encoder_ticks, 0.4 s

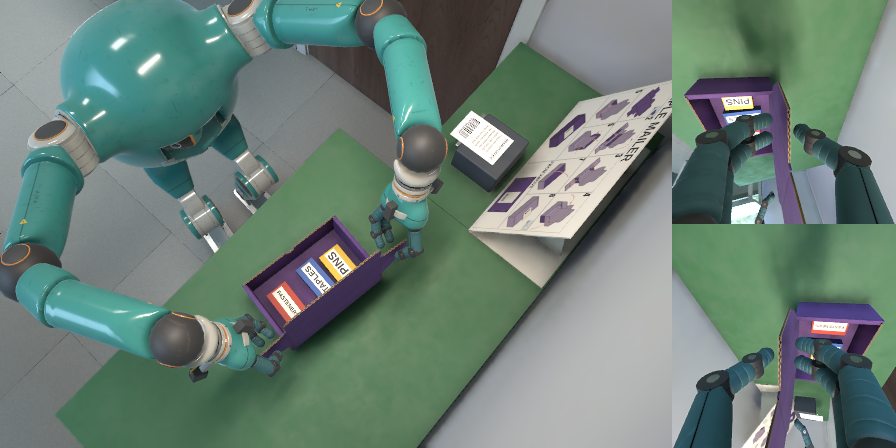R joints 147 60 -95 63 -56 81 32, 663 -142 195, 20 34 -92, -98 0 -21, 22, tips 0 -20 145, 12 21 146, -12 19 147. L joints 147 60 -95 63 -56 81 32, 662 139 198, 20 -34 -92, 98 0 21, 22, tips 0 19 145, 12 -20 146, -12 -20 146. Torso joints 302. Base. Camera 843 -90 1159, -28 17 -95, 62 78 -4
3719,2734,971,2764,1411,2971,2412,22,0,-20,145,12,21,146,-12,19,147,3725,2734,968,2769,1413,2968,2415,22,0,19,145,12,-20,146,-12,-20,146,302,0,0,2048

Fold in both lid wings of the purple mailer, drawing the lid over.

3714,2736,971,2773,1409,2962,2415,8,0,-12,145,12,14,146,-12,11,147,3719,2738,968,2780,1410,2958,2419,9,0,12,145,12,-14,146,-12,-12,146,302,0,0,2048
